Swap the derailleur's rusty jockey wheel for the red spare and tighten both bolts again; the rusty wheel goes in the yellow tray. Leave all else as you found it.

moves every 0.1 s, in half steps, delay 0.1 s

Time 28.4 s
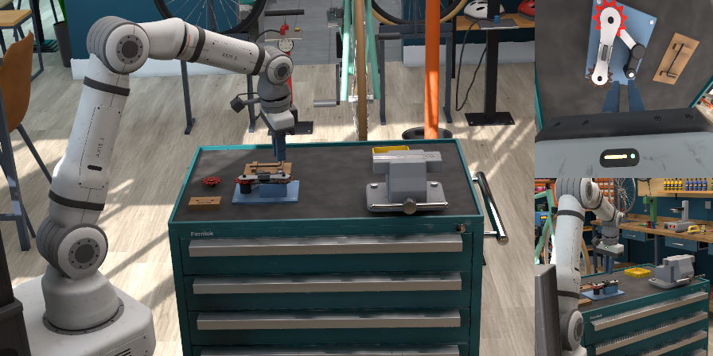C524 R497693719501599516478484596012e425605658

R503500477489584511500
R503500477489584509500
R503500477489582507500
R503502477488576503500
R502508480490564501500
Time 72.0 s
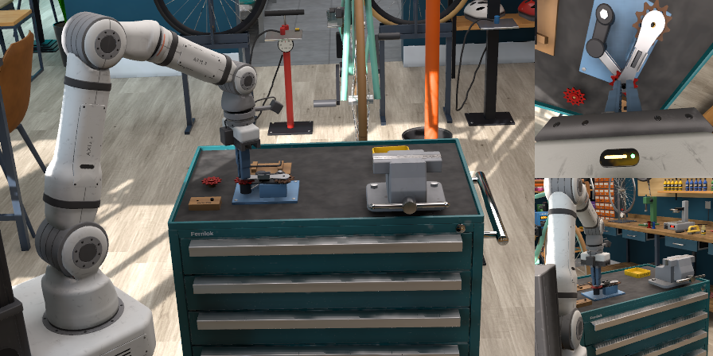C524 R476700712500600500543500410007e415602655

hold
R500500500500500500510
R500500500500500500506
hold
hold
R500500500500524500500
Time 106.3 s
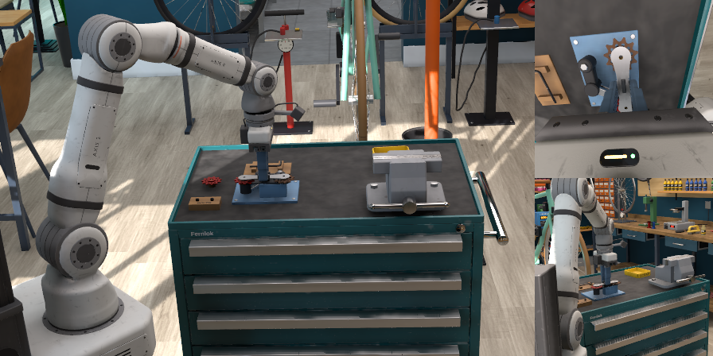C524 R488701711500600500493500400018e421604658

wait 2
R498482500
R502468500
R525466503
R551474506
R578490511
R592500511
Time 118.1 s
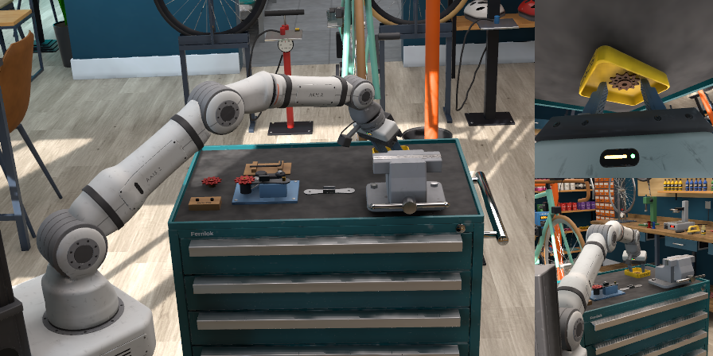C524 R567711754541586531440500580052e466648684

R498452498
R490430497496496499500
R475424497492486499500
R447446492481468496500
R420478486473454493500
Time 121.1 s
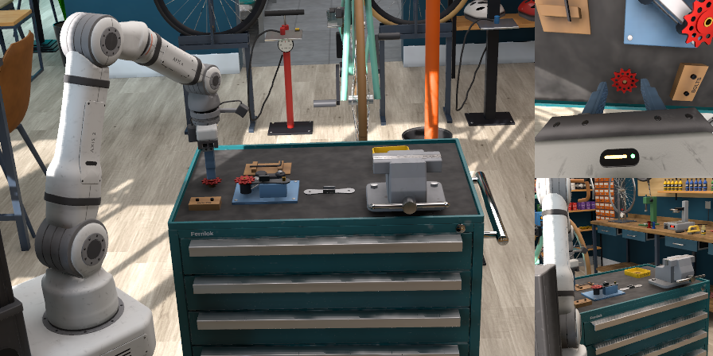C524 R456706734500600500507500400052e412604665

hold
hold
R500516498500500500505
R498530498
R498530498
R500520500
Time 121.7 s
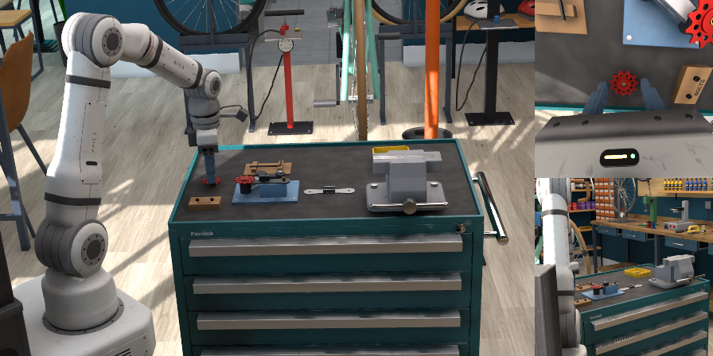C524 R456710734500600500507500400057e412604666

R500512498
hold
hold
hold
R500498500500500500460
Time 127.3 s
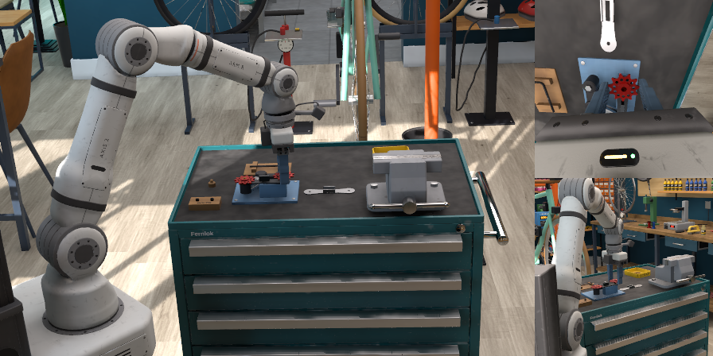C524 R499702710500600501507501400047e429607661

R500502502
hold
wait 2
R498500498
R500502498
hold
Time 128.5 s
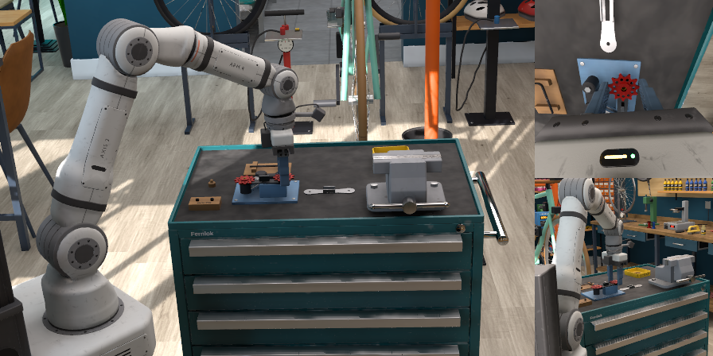C524 R499703711500600500507500400047e429607661

hold
hold
R500502500500500500510
hold
hold
hold
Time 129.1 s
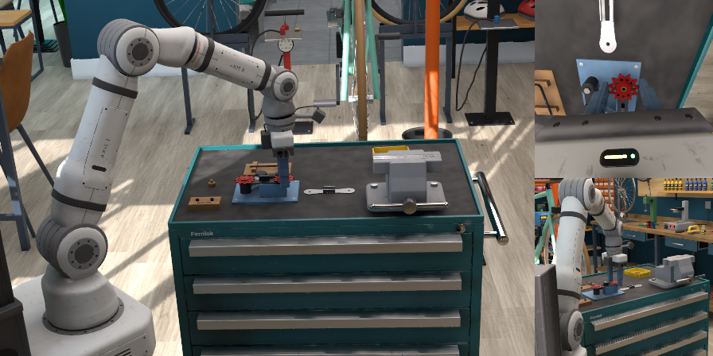C524 R499704711500600500507500400048e429608661

hold
hold
R502488500
R506466501500502500500
R529458506500506500500
R566470514500510500500
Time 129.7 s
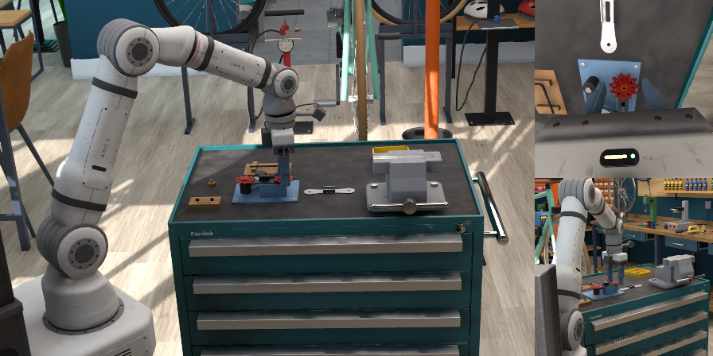C524 R499701711500600500506500400057e429607661

R593492519500514502500
R601506522500516500500
R585522518500514500500
R558542513500510500500
R531550506
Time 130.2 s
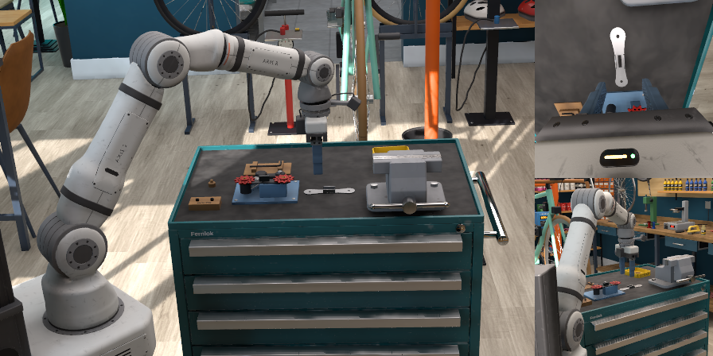C524 R521699715500600500495500400057e444617667

R512542502500502498500
R502526500
R498512500
R500504500
hold
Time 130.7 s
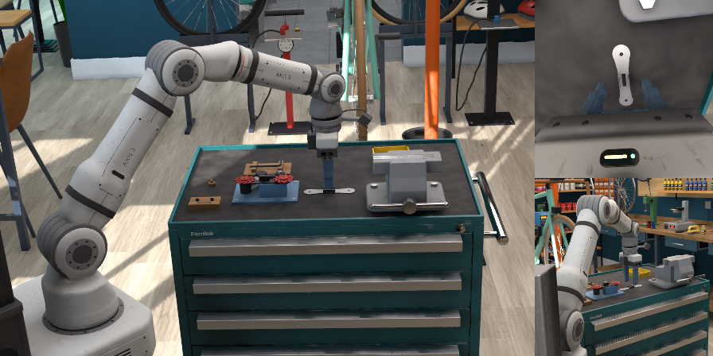C524 R525708716500600500492500400057e449622670

hold
hold
R498512500500500500475
R498526500
R498528500
R500520500
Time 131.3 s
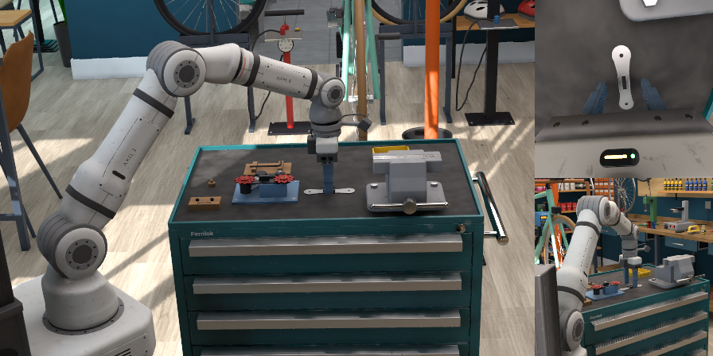C524 R525712716500600500492500400049e450622670

R500510498
hold
hold
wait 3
R500500500500500500468
hold
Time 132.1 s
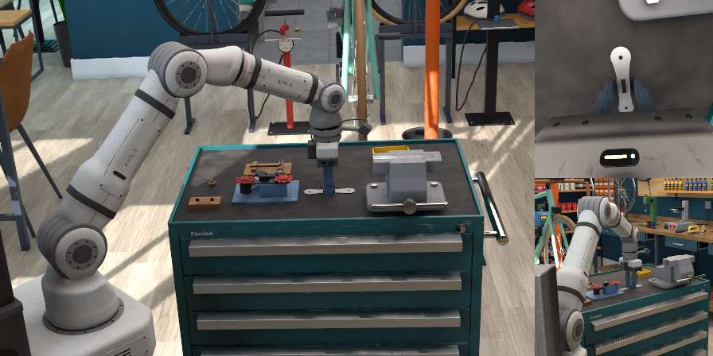C524 R525714716500600500492500400032e450623670

hold
hold
hold
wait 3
R500478500
R500456500
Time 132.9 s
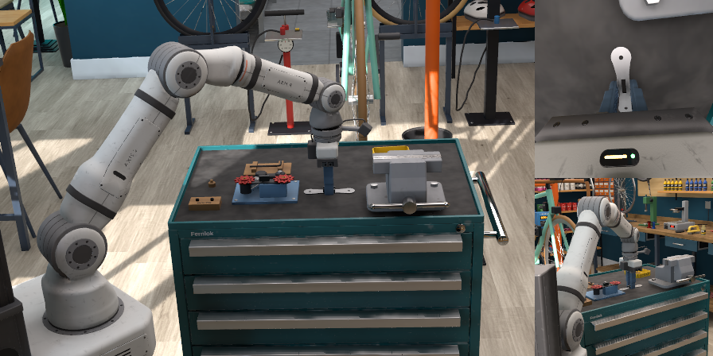C524 R525714716500600500492500400018e450623671

R498434500
R492428499
R469434496
R443448493
R420468490
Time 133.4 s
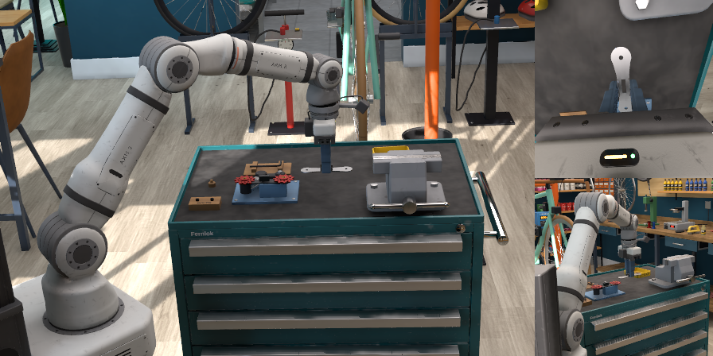C524 R522699716500600500492500400018e445618668

R408488489
R404498488
R404498488
R414498488
R428500491
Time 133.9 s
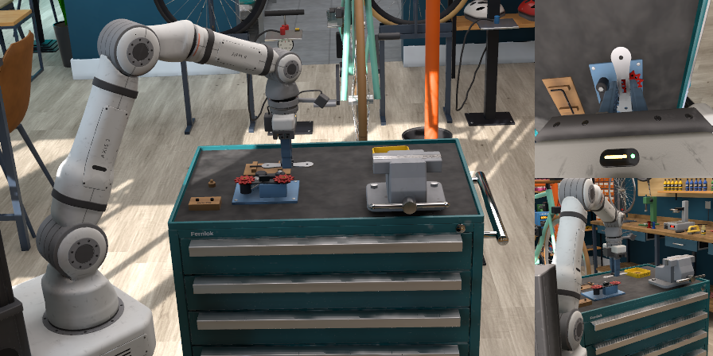C524 R501695713500600500492500400018e427607661

R455508493
R477514497
R492512499
hold
hold
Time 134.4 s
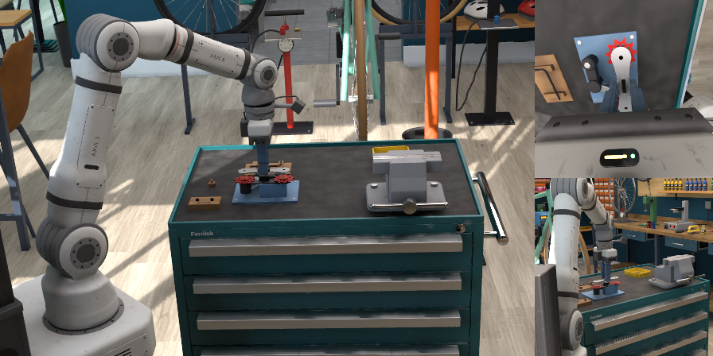C524 R488697711500600500492500400018e420604657

R500500500
hold
hold
R500508500
R500516500500498500500
R500518500
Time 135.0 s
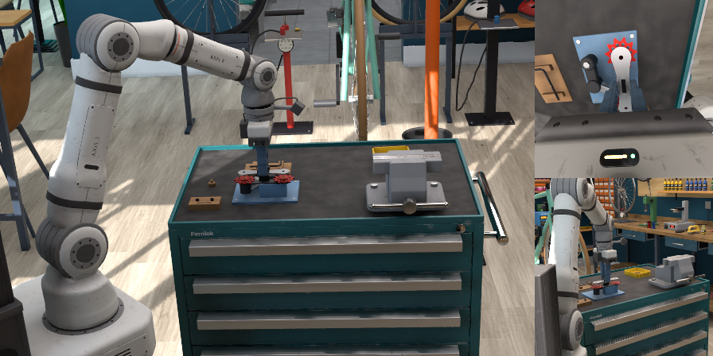C524 R488698711500600500492500400018e421604658

R502514500
hold
R500502500
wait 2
R500500500500500500510
R500500500500500500508
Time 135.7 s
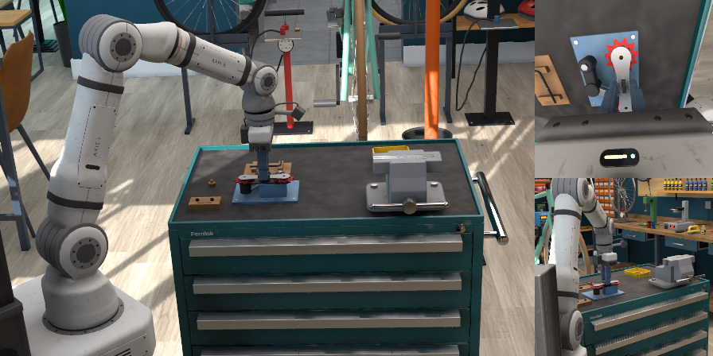C524 R488701711500600500493500400018e421604658

hold
hold
R498488498
R496466499
R477456495
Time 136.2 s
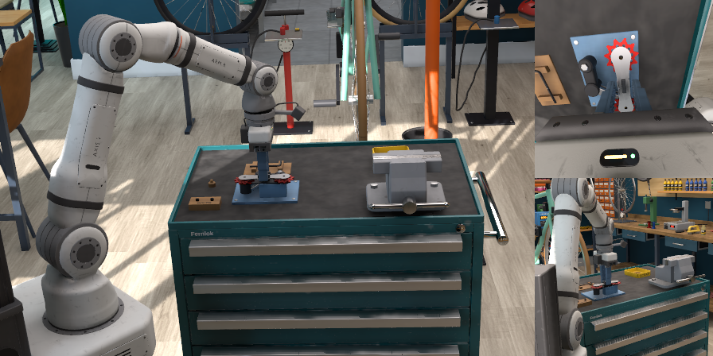C524 R488700711500600500493500400026e421604658

R444464489
R413480483
R401492480
R405506480
R417524482
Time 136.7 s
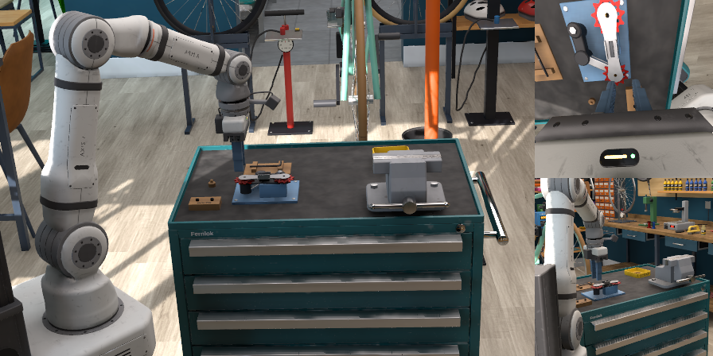C524 R472693708500600500493500400026e408600650

R438540488
R463552493
R483550496
R494540499
R498526500
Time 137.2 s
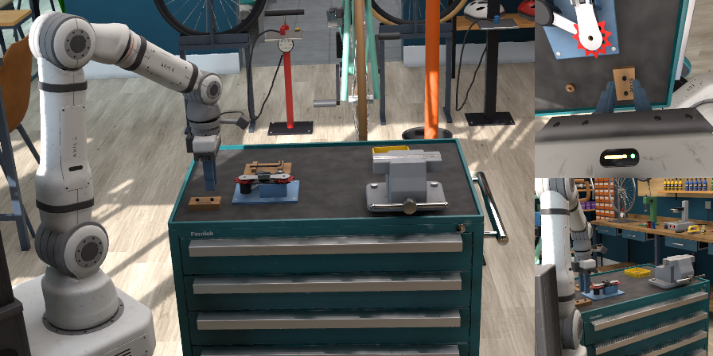C524 R458703705500600500493500400026e402599646

R500512500
hold
R500500500
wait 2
R500510498500500500487
R500518498
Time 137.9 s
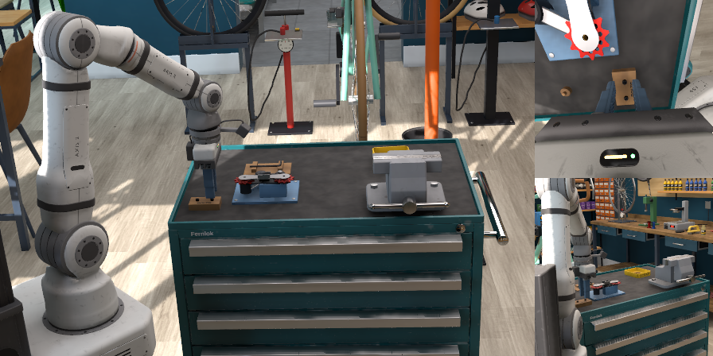C524 R458707705500600500493500400026e404599647

R500518498
R500512500
R500506500
hold
hold
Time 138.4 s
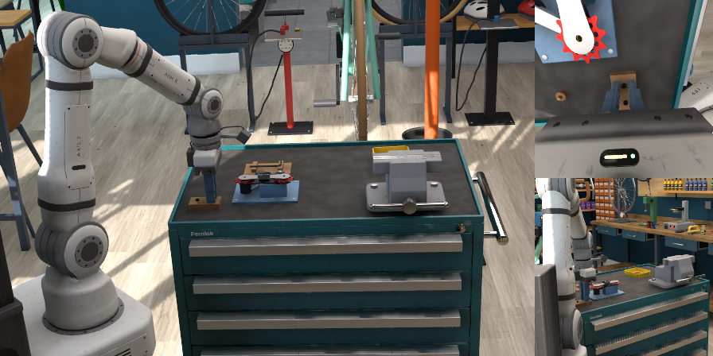C524 R458710705500600500493500400013e405599648

R500502500500500500487
hold
hold
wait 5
R500480500
R502456500500502500500
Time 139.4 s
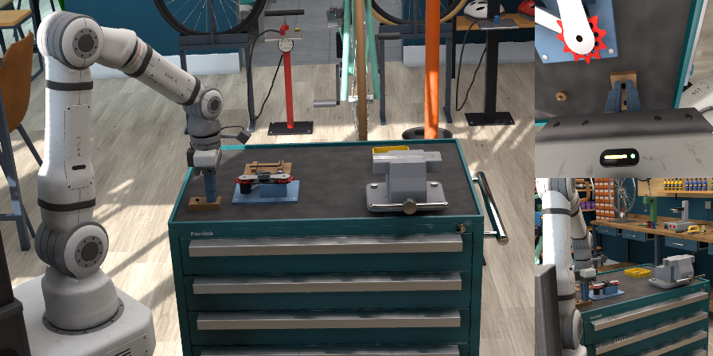C524 R458710705500600500493500400007e405599648

R506436501500504500500
R516430500500508500500
R543440505500518500500
R570458510500528500500
R590480513500536500500
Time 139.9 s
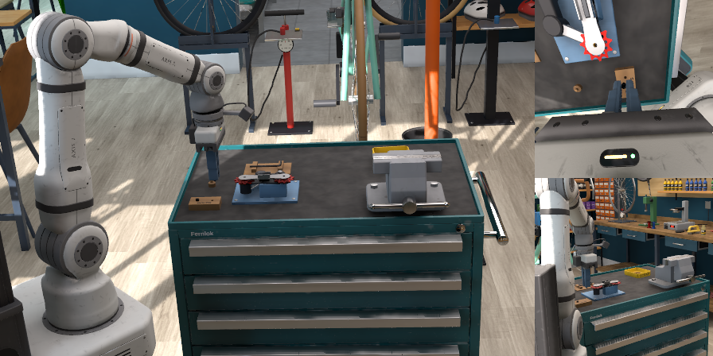C524 R460697705500600500489500401007e402598645

R600494514500542500500
R602500514500544500500
R602500514500542498500
R592502511500538498500
R576504509500532498500
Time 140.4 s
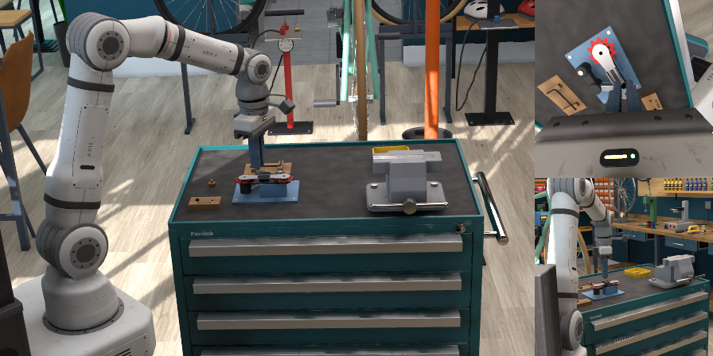C524 R487693709499600500451500413007e418603655

R549512506500520498500
R523518503500510500500
R504514501
R500506500
R500502500
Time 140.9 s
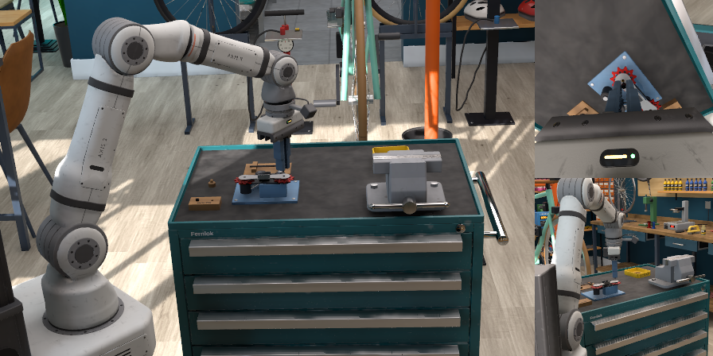C524 R499696710500600500437500422007e427607660

hold
hold
hold
R500508500
R500516500
R500518500
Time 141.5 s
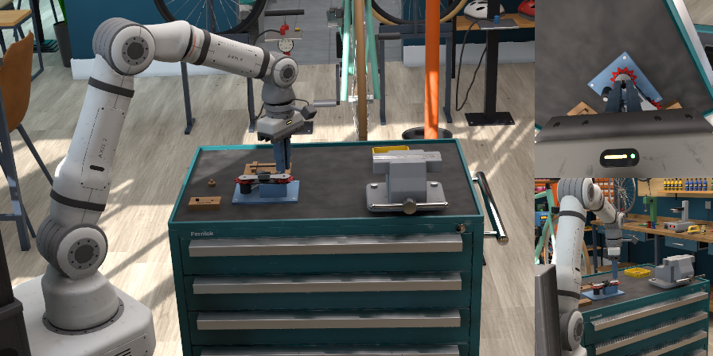C524 R499697710500600500437500422007e427607660

R500512500
R498506500
hold
hold
R498502500500544500500
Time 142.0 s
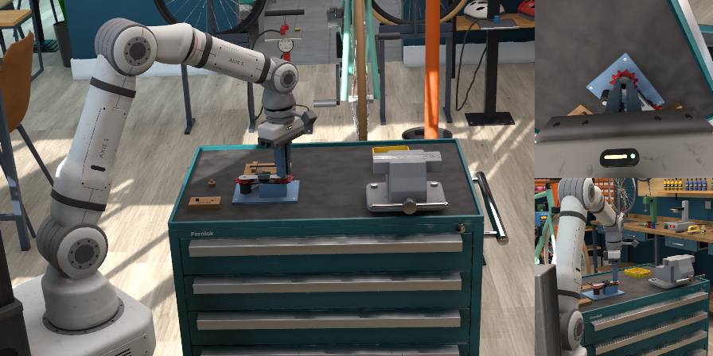C524 R499699711500600500437500422007e428607660

R498502500500588500500
R498502500500606500500
R498502500500608500500
R498502500500608500500
R498502500500608500500
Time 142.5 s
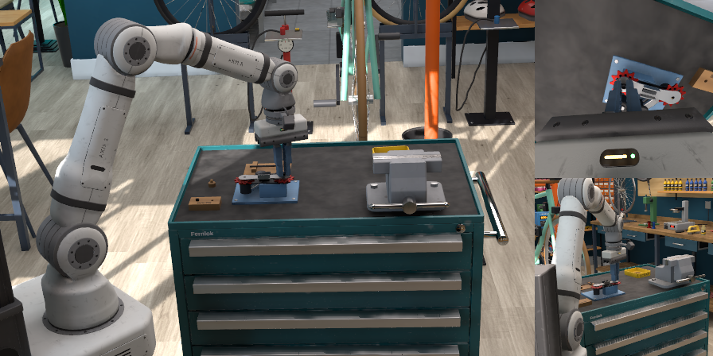C524 R499699711501600500404501471007e428607660

R498502500500608502500
R498502500500608502500
R500502500500608500500
R500502500500608500500
R500502500500608500500
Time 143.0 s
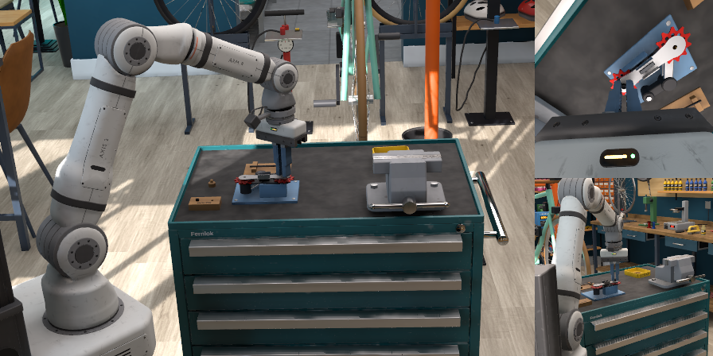C524 R499699711500600500422500563007e428607660

R500502500500608500500
R500502500500608500500
R500502500500608500500
R500502500500608500500
R500502500500608500500
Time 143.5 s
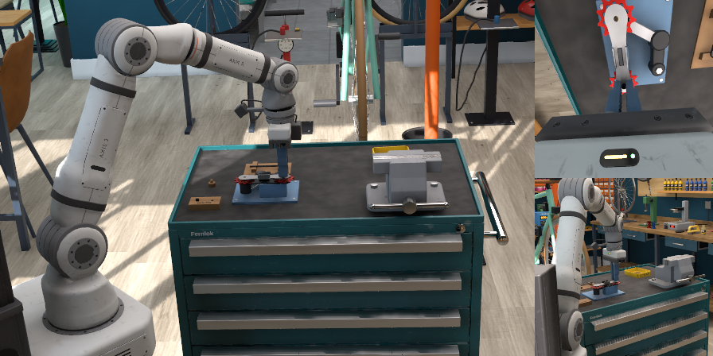C524 R499700711500600500519500598007e428607661

R500502500500610498500
R500502500500610498500
R500502500502608500500
R500502500502608500500
R500502500500608500500
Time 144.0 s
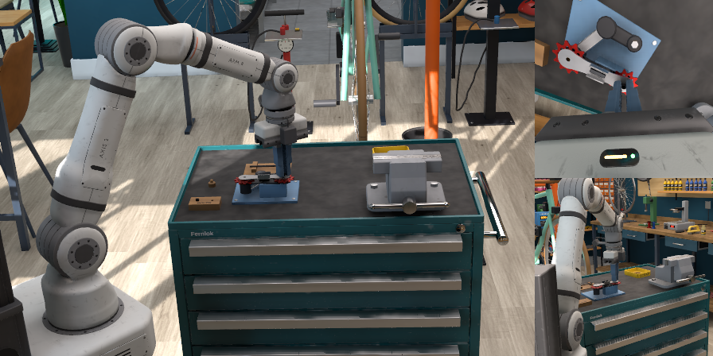C524 R499700711500600500588500547007e428607660

R500502500500608500500
R498502500500608500500
R498502500500600500500
R498502500500564500500
R498500500500526500500
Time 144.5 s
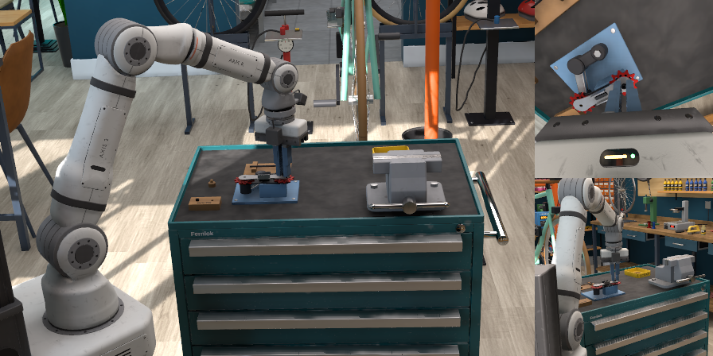C524 R499700711500600500589500454007e428607660

hold
hold
R498500500500500500510
R498500500500500500506
hold
hold
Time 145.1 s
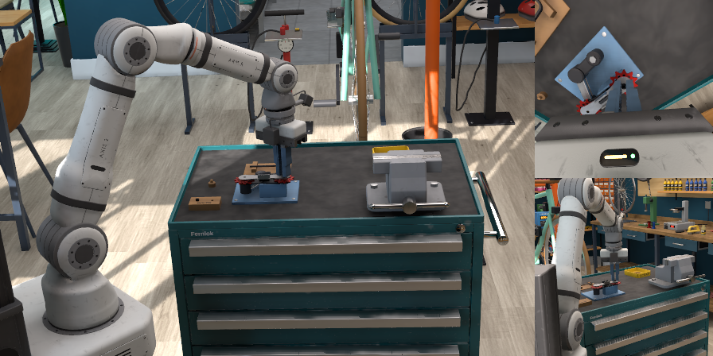C524 R499700711500600500578500437010e428607660

R500500500500492500500
R500500498500454500500
R500500498500414500500
R500500500500394500500
R500500500500390500500
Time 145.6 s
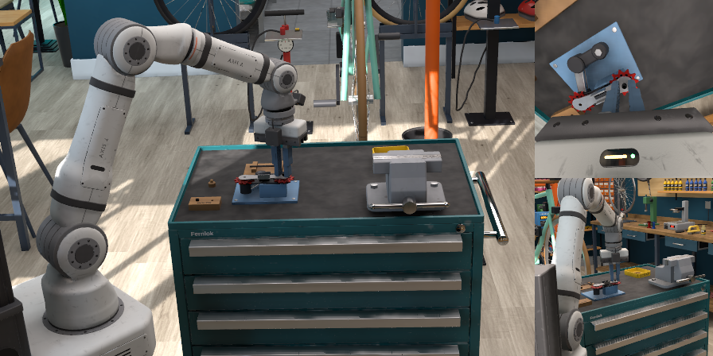C524 R499700710500600500594500465013e428607660

R500500500500390500500
R502498500500390500500
R502498500498390500500
R500500500498390500500
R498500500500390502500
